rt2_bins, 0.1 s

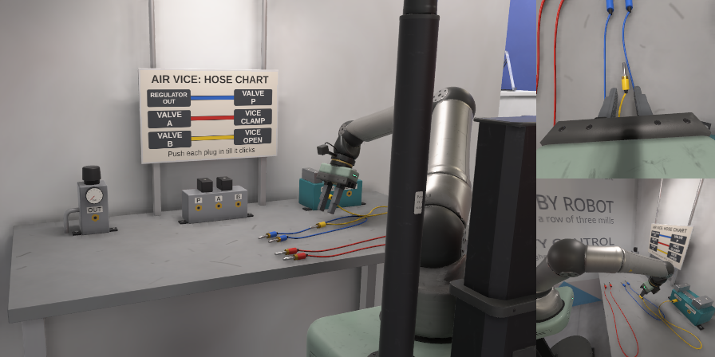R 583 -105 53, -13 40 -91, 96 30 0, 28. Base. Camera -667 639 438, 89 -40 -20, -41 -91 2

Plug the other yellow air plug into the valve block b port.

0 128 130 124 128 128 128 214 128 128 128
